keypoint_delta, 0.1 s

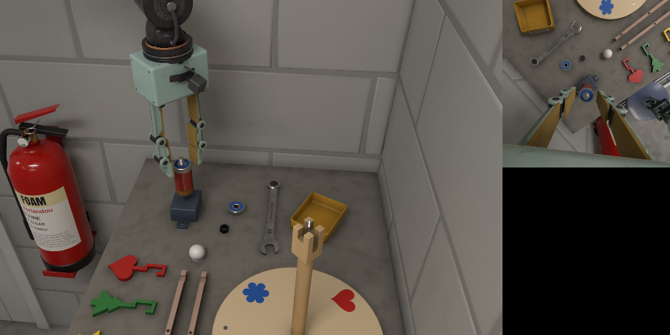R -147 603 795, 0 100 0, -77 0 -64, 56. Base. Camera 756, 0 62 78, 100 0 0

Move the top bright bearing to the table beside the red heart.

R500500500469500475531500526 B500500500
